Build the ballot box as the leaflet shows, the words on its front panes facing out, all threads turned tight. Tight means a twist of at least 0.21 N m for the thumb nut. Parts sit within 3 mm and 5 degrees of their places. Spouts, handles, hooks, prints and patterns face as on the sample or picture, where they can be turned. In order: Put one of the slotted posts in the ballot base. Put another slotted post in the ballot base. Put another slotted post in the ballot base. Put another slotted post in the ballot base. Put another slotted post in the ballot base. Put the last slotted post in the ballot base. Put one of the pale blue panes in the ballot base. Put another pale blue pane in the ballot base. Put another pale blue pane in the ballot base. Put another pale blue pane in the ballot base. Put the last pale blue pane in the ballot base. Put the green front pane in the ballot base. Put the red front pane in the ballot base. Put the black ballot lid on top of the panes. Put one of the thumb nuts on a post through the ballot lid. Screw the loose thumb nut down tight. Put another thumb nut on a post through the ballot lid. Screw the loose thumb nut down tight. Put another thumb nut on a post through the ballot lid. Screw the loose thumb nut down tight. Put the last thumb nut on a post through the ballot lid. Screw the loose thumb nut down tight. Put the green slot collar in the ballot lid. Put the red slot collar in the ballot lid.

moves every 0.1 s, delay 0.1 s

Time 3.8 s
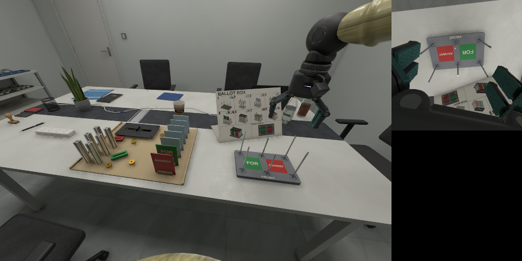C535 R580559351500600501414499552112e617475240 E531535

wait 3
Re501496501
Re501493502
R499501500e501491503
R499501500e502491503
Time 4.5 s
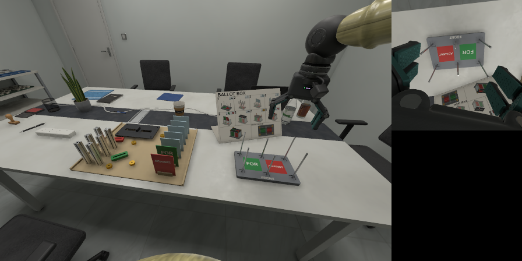C535 R580561351500600501414499552112e618474241 E531535

Re502490504
Re502488504
Re502486505
Re502485506
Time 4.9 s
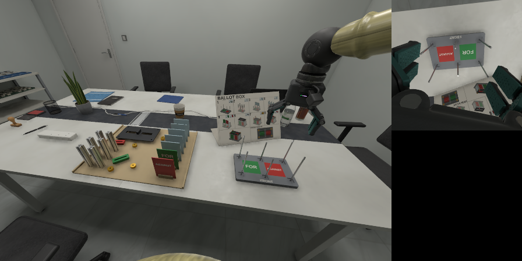C535 R580566351500600501414500552112e618476242 E531535

Re502485506
R500501499e502485506
Re502484506
Re502483507
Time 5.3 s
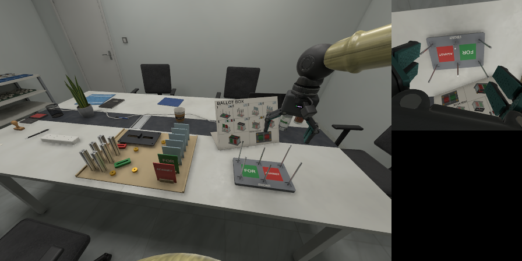C535 R580576351500600501414500552112e619477245 E531535

Re502483508
Re502483508
Re501484508
Re501484508
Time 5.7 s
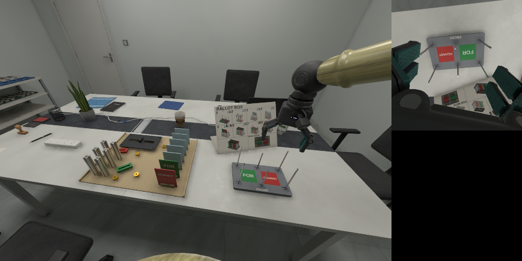C535 R580585351500600501414499552112e620479249 E531535

Re501484508
Re501484508
R500499500e501485508
Re501485508
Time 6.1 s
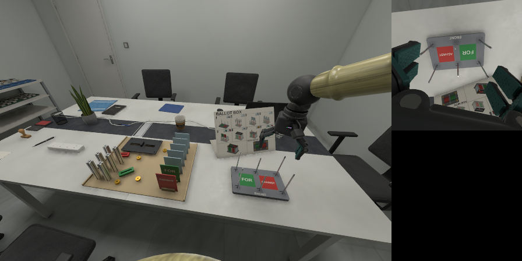C535 R580594351500600501414499552112e620481252 E531535

Re501485509
Re501486508
Re500489507
Re500491505
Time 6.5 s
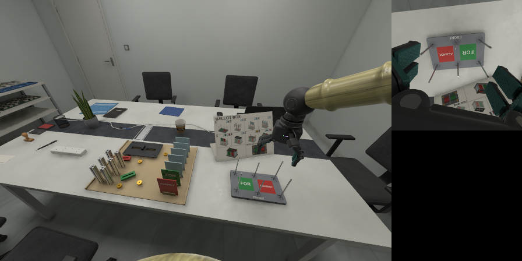C535 R580603351500600501414499552112e621483256 E531535

R500498500e500493504
Re501495502
hold
hold
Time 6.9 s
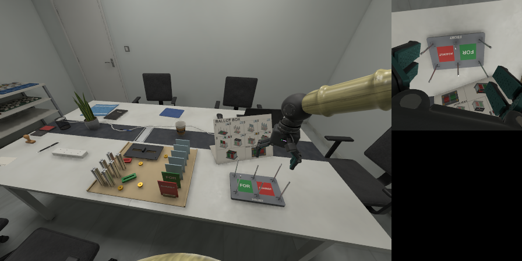C535 R580606351500600501414499552112e621485257 E531535

hold
hold
B500500503
B501500511
B502500523
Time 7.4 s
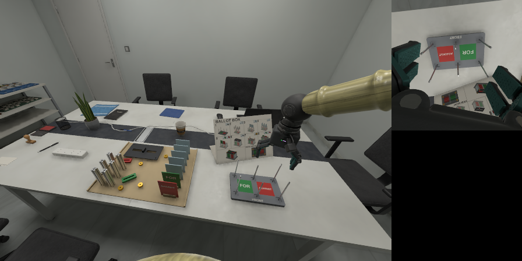C535 R580606351500600501414499552112e621485258 E531535

R498500501 B502500536
B502500547
R498500501 B503500556
B504500564
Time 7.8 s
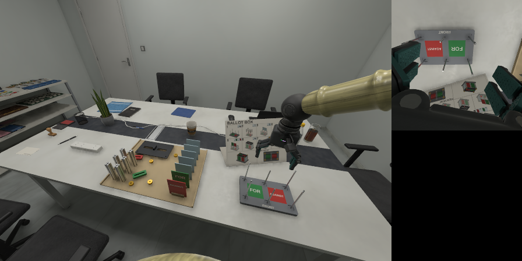C535 R580606351500600501414499552112e620485261 E531535

R499500501 B505500570
B505500574
B505500576
B505500576
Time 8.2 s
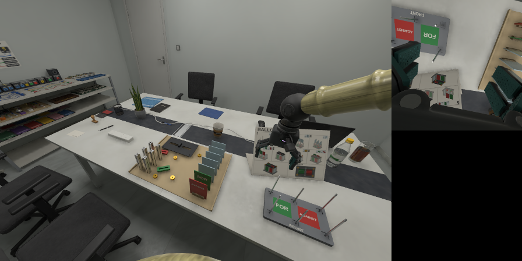C535 R580606352500600501414499552112e619485261 E531535

B504500573
B504500569
B504500562
B504500554
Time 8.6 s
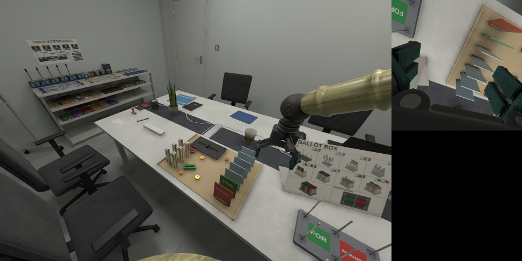C535 R580606352500600501414500552112e620485261 E531535

B503500544
B502500533
R501499499 B502500522
hold
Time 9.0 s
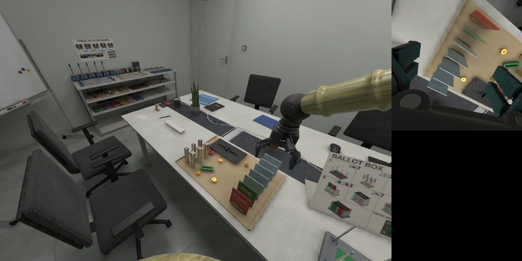C535 R580606352500600501414500552112e620485258 E531535

R502500499
hold
hold
hold
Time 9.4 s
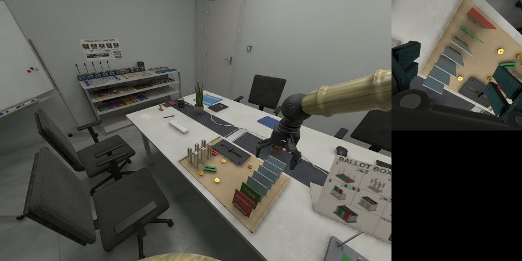C535 R580606351500600501414499552112e621485257 E531535

E499500
E484506
E456516
E422528
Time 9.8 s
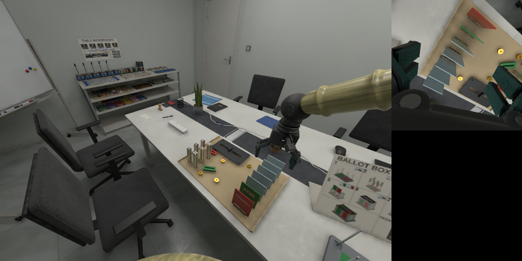C536 R576605354500600501413499549112e620485261 E529536

E393538
E377543
E378543
E396536
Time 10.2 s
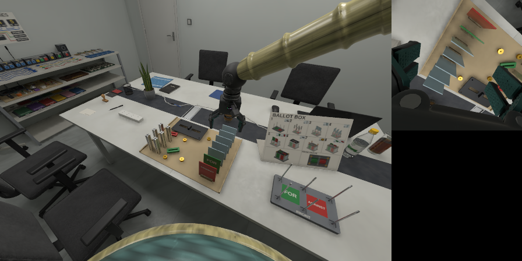C545 R513602376499600501400499506112e593481312 E503545

E429525
hold
hold
hold
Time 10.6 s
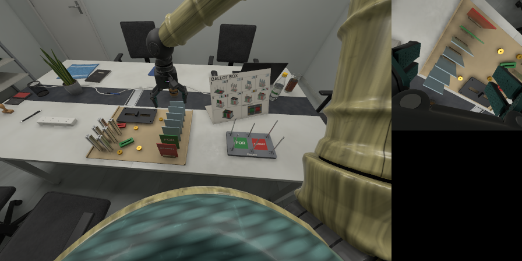C551 R469600375499600501403499475112e564479337 E486551

hold
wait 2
R499500500500500500460
R494501501500500500460
R487503502500499500460
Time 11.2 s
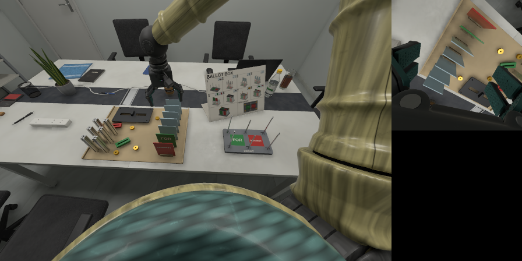C551 R467600374499600501403499474110e562479338 E485551

R475507503500495500460
R464510504500490500463e471513515
R457512505500486500500e467519519
R455513506500483500500e465522519
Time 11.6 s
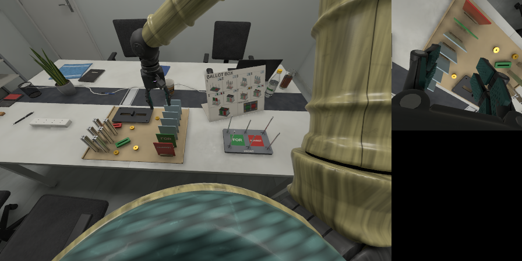C551 R455603376499600500407500464043e550485345 E485551

R455513506500482500500e465523518
R454512506500481501500e465524517
R454512506500481501500e466524515
R454513506501482501500e465526514
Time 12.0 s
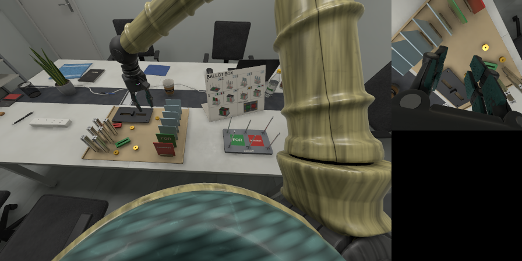C551 R435609379500600499420499440042e535495352 E485551

R454513506501482500500e464527512
R454512506500481500500
R454512506500481501500
R455513506501482501500
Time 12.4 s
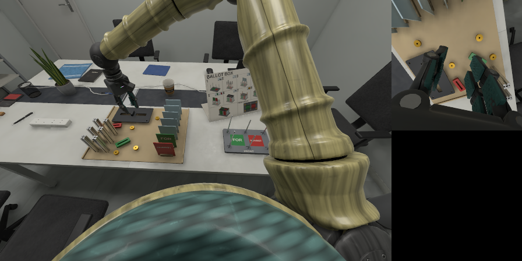C551 R415614382500600499440500420042e518508357 E485551

R456513506501482501500e464530505
R454512506501481501500e464533504
R456512506500482500500e464532500
R459512505500483500500e464531498
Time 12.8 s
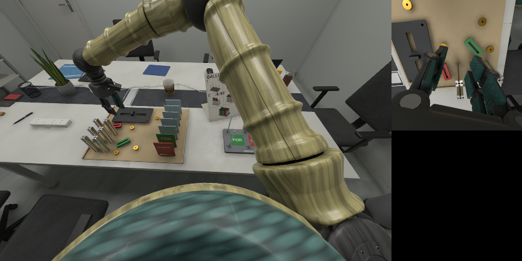C551 R395620385500600499464500407042e502522358 E485551

R466510504501484501500e473524497
R476508503501485501500e480519498
R483510503501489501500
R485515502501492501500
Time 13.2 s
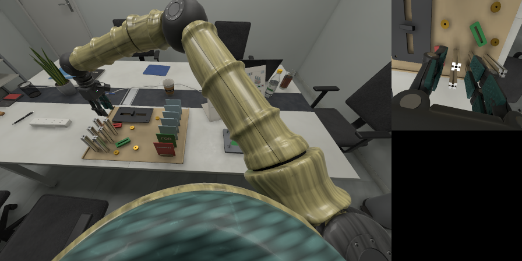C551 R382624386501600499487499401042e491532357 E485551

R489516501501495500500
R495514500500496500500
R499507500
R502502500
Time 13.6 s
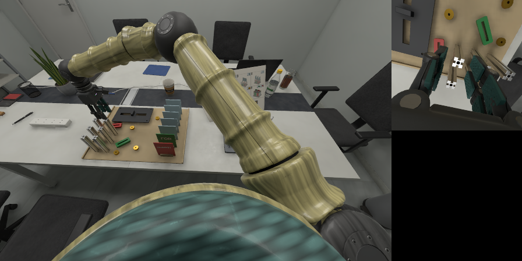C551 R378631387500600500495500400042e488536357 E485551

R501499500
hold
hold
hold
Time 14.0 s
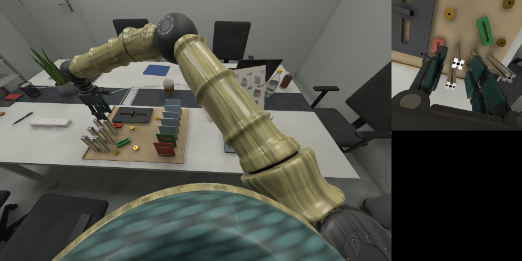C551 R378631387500600500495500400042e488536357 E485551

R498505499
R496511498
R494520497500501500500
R493526497e492517500
R496528497e494517501
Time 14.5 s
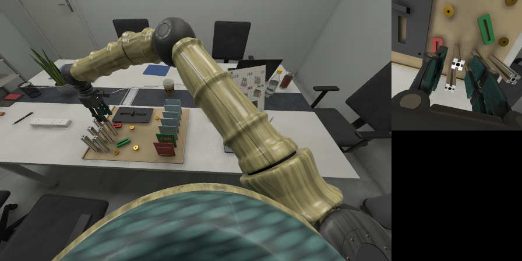C551 R376637386500600500494500400042e485541357 E485551

R499527499e496516502
R500520500e497513502
R500514499
R500507500
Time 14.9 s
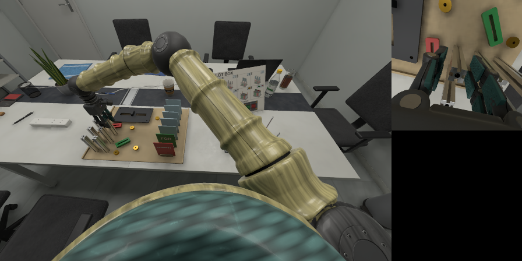C551 R375648386500600499494500400042e483547357 E485551

hold
hold
R500499500501500500460
R500500500501500500460
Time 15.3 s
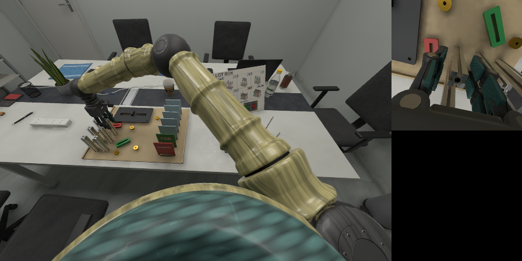C551 R375649386500600500494500400039e483547357 E485551

R500500499500500500461
hold
hold
hold
hold
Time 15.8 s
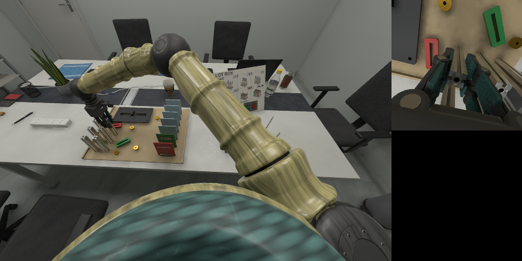C551 R375649386500600500494500400021e483547357 E485551

hold
R500497500
R500493500
R500491500
R500491500
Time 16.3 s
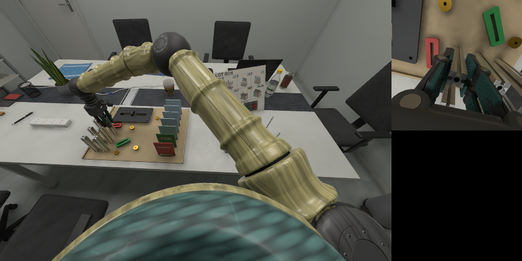C551 R375647386500600500494500400021e484545357 E485551

R500491500
R500490500
R500490499
R500491499
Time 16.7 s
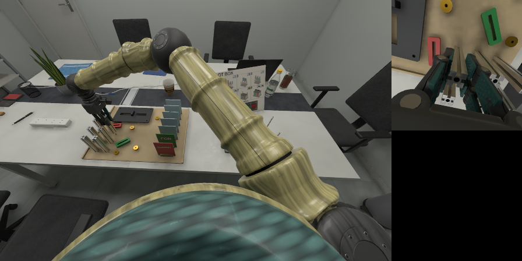C551 R375643386500600500494500400021e484543356 E485551

R500489500
R500486500
R500476500e505490500
R500466500e506484498
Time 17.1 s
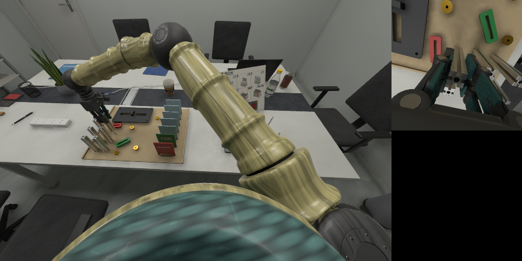C551 R375636385500600500494500400021e485539356 E485551

R501456500e507478496
R502449500e509476496
R509448500
R517451500
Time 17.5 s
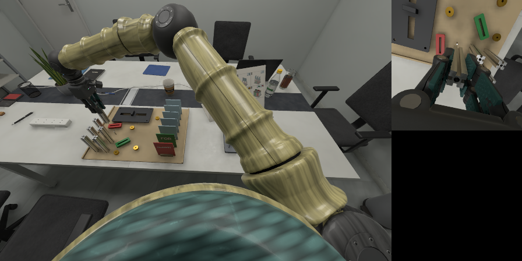C551 R377615386500600500494500400021e490528355 E485551

R529458501
R539467500e540471506
R547479501e547476510
R552488501e549479510
